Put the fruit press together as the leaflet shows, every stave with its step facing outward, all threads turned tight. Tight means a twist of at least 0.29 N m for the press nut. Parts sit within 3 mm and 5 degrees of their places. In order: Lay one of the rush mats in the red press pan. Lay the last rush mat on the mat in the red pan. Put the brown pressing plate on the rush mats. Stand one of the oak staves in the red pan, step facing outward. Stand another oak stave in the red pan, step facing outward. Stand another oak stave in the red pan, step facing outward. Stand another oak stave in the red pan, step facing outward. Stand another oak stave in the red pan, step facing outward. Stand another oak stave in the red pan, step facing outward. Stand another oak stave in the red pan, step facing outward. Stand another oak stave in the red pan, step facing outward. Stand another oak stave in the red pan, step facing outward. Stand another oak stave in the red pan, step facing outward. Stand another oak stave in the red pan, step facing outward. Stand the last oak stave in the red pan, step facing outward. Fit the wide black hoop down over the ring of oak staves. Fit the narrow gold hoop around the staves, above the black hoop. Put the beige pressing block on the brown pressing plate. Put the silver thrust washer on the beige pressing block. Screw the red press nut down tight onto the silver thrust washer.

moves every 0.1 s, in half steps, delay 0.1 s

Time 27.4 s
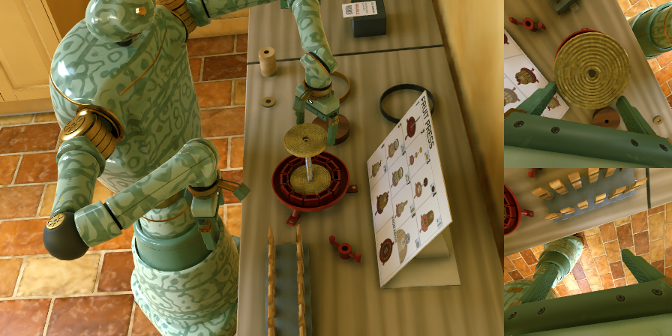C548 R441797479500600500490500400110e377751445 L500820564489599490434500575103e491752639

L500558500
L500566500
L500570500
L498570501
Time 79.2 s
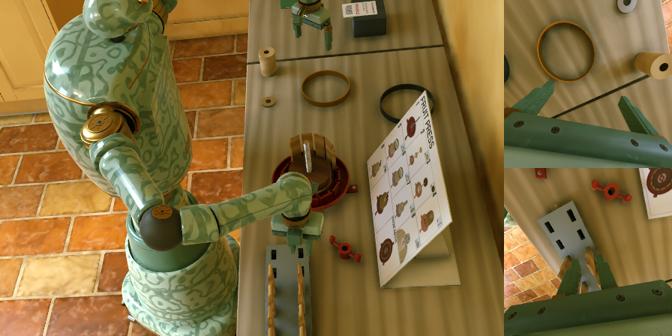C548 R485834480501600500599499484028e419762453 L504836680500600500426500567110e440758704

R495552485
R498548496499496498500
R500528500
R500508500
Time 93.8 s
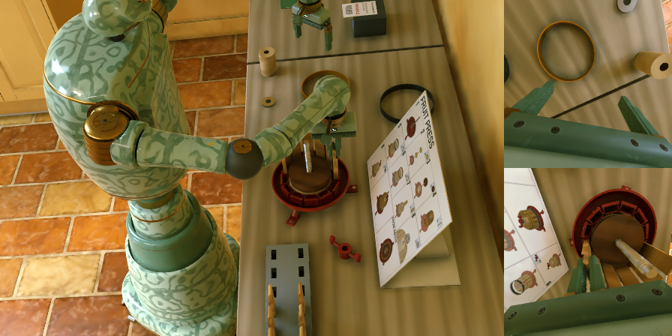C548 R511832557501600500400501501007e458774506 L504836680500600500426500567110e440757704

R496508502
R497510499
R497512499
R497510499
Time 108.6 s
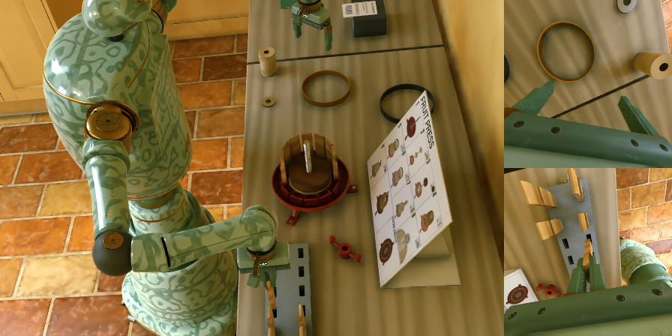C548 R467831465500600499401500490007e397768446 L504836680500600501426500567110e440757704

R549466585504428500500e565494515
R559472602504412500500e585494523
R559480607504404500500
R558484605506400499500
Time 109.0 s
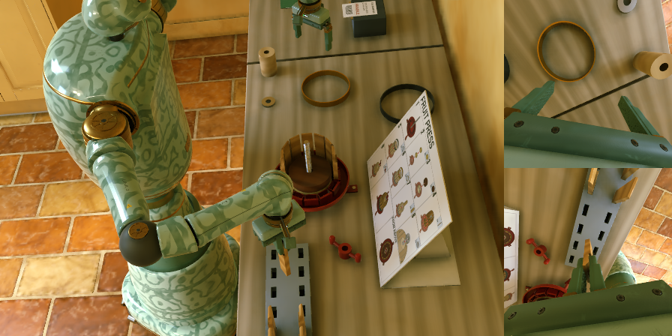C548 R478825486499600501425500434007e414766451 L504836680500600501426500567110e440757704

R556486600508398498500
R554488596507398496500
R555488598509398496500
R555490598509400496500
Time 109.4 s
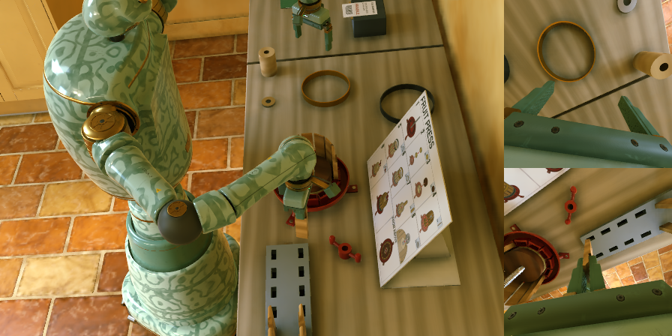C548 R488823505497600504482504402007e428765459 L504836680500600501426500567110e440757704

R557490601510398493500
R558492605510400493500
R560498609510404493500
R559508602509416491500
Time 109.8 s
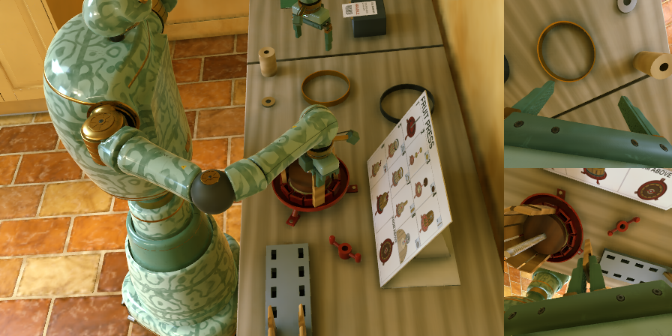C548 R500821528495600508555509417007e445763475 L504836680500600501426500567110e440757704

R546520580507436492500
R531532558504456496500
R516538541503478496500
R508534530502492499500
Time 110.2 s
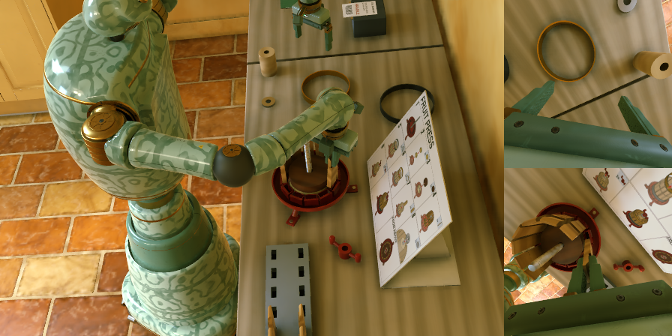C548 R509826544494599509585510448007e455764493 L504836680500600501426500567110e440757704

R503518514
hold
hold
hold
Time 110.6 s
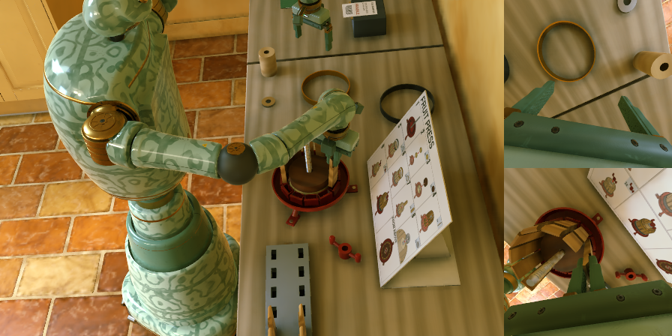C548 R509830547494599510586510450007e456767496 L504836680500600501426500567110e440757704

hold
R500502500
R497506499499500498500
R497508499
R500506496
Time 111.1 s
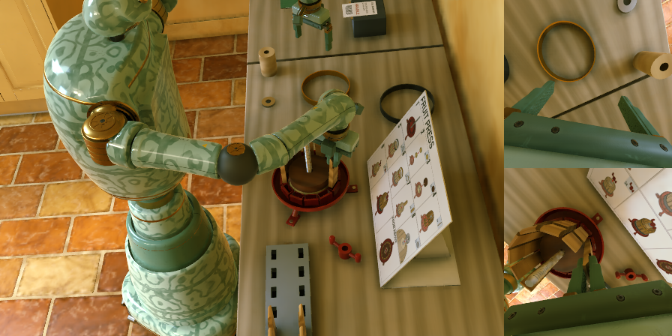C548 R509830547495599509586509450007e456767496 L504836680500600500426500567110e440757704

R500504491
R497502495496500497500
R496502502494500496500
R497502504489500496500
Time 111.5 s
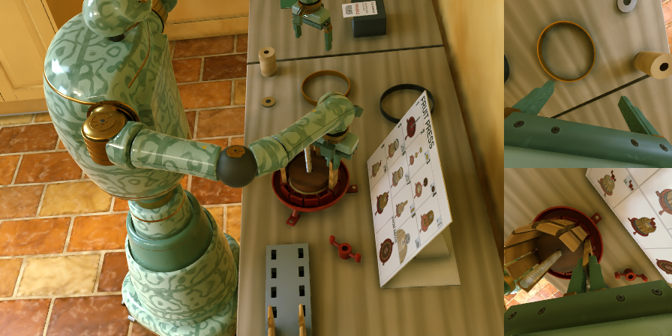C548 R509831547496600509586508450007e456768495 L504836680500600500426500567110e440757704

R496502506488500495500
R496502506491500495500
R496504506491500495500
R496504506493500495500
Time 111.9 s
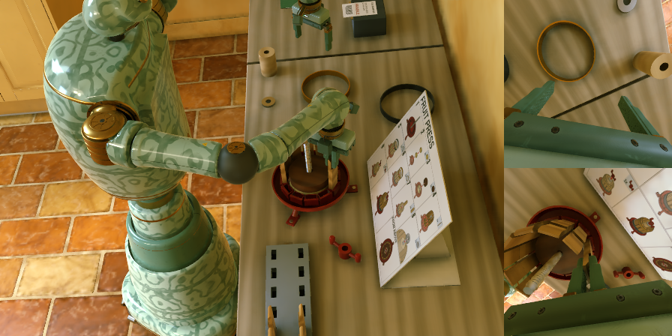C548 R508832548499600502586502449007e457767497 L504836680500600500426500567110e440757704

R496506504494500496500
R497508504
R499510503
R498510501
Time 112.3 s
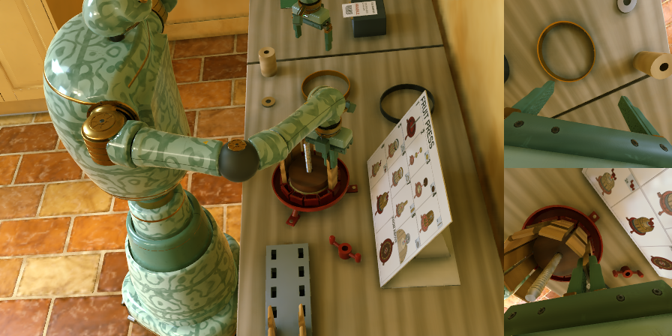C548 R508834549502600498586498449007e457767498 L504836680500600501426500567110e440757704

R498510501
R498510501
R500510500
hold
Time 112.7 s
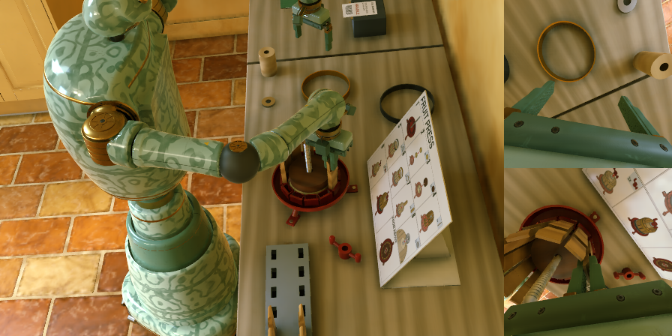C548 R508836549502600498586498449007e457768499 L504836680500600501426500567110e440757704

hold
R498502501500500500518
hold
R500502500
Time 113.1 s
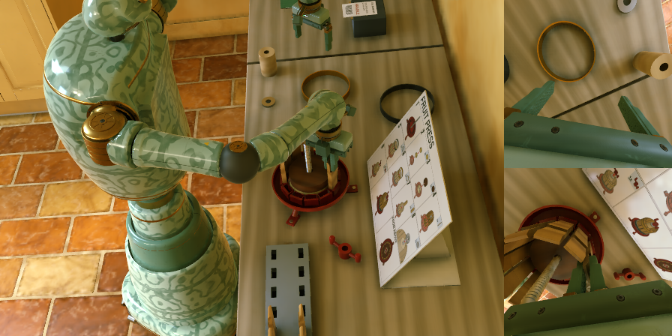C548 R508837549501600498586498449021e457769499 L504836680500600501426500567110e440757704

hold
hold
R497480499
R497456499
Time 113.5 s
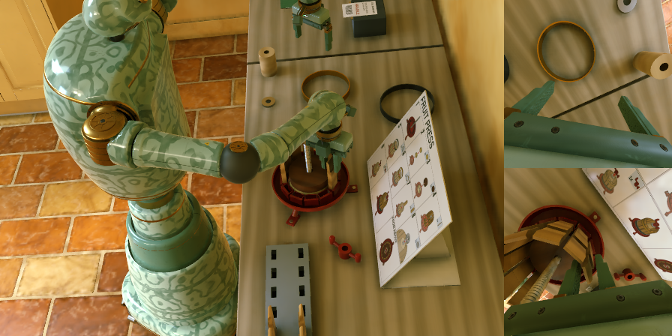C548 R508837549501600498586498449025e457769499 L504836680500600501426500567110e440757704

R496444493499498498500
R493448481500496500503
R489460459500494500500
R481474434500494500500
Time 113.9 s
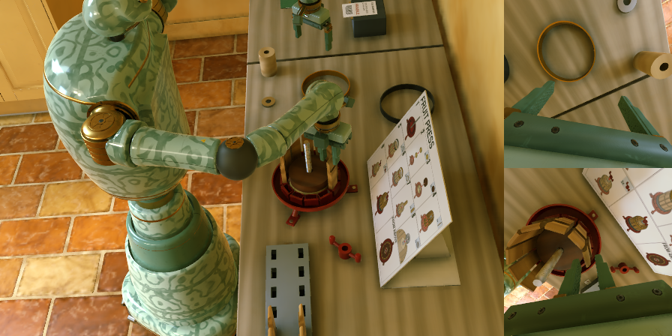C548 R507826546502600498587498451028e455761493 L504836680500600500426500567110e440757704

R473488409501490502500
R468496391501486502500
R467504384500484500500
R467506383500482500500
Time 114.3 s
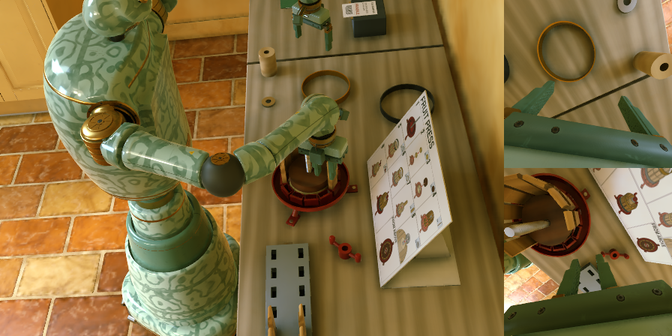C548 R503824529502600499590498457028e449759480 L504836680500600500426500567110e440757704

R467508383499480503500
R466512381499480503500
R465512384500480500500
R465512384500480500500
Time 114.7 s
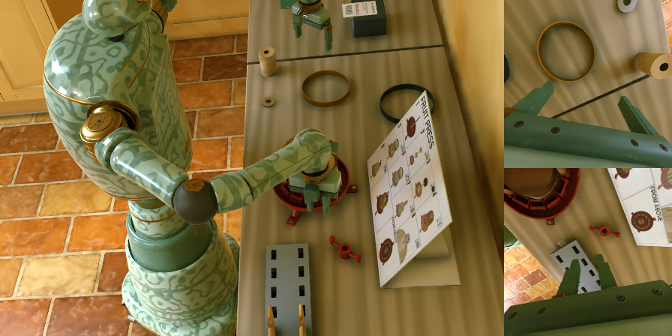C548 R496826500501600499596499473028e432759461 L504836680500600500426500567110e440757704

R467512383498482501500
R467512383498482501500
R467514384500482500500
R466518385500482500500
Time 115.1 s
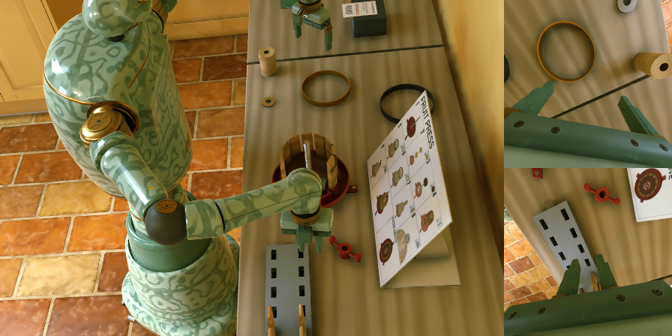C548 R490829477501600499599499485028e422760455 L504836680500600500426500567110e440757704

R468524391498484501500
R472530402498488501500
R480538427500492500500
R486546453500494500500
